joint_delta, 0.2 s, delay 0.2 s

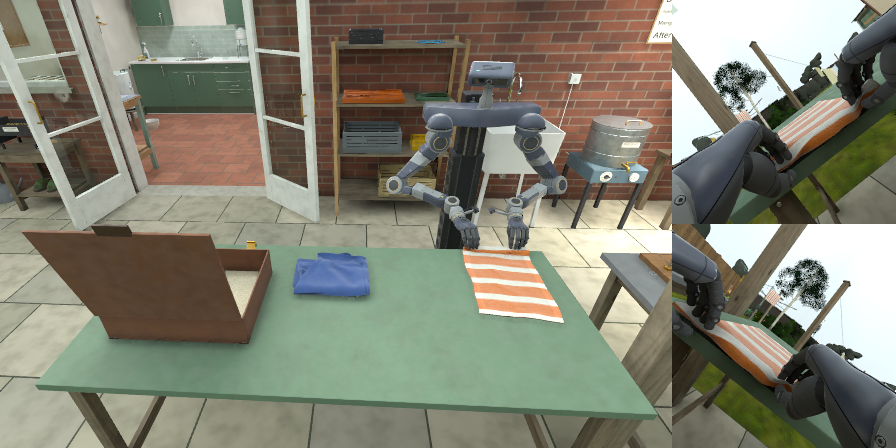R joints 87 33 -137 108 -53 -39 84, 465 -83 814, 60 15 -79, 77 15 62, 6, tips 18 44 120, 20 64 124, 4 65 124, -13 64 122, -28 66 110. L joints 85 36 -138 107 -59 -40 92, 461 83 815, 63 -16 -76, -74 16 -65, 15, tips 15 -32 124, 21 -61 125, 4 -63 125, -13 -61 121, -28 -63 110. Torso joints 548. Base. Camera 1811 -606 1744, -85 -5 -52, -5 100 -2

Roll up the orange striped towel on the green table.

R505495498493474507518494t501516493i500486496m500493498r500496500l500496500 L489503516510547499468490t500496499i500503499m500504500r500503500l500503500 B500500500
